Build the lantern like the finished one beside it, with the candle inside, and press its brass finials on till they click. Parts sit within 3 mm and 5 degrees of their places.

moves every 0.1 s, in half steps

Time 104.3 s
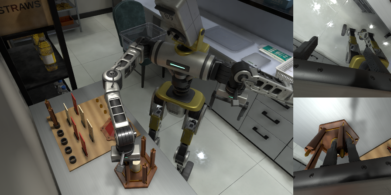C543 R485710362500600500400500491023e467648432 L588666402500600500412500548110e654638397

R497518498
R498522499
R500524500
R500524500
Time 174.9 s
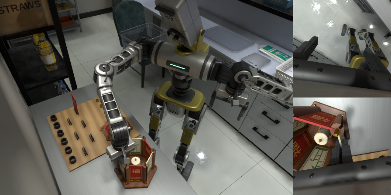C543 R479714371500600500417500444003e457644438 L588666402500600500412500548110e654638397

R499504502502500501521
hold
R500498500500500500500
R500486500
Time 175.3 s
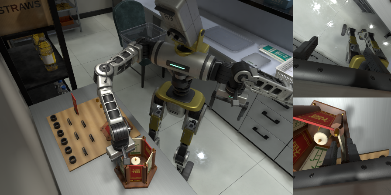C543 R479714371500600500417500444024e457645438 L588666402500600500412500548110e654638397

R500470500
R500450500
R496434505
R480432523
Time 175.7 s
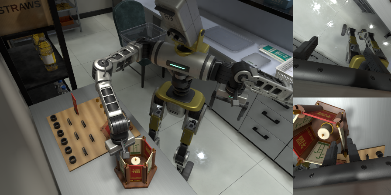C543 R479704371500600500417500444024e456640439 L588666402500600500412500548110e654638397

R461442546
R445458567
R437472578
R432484581
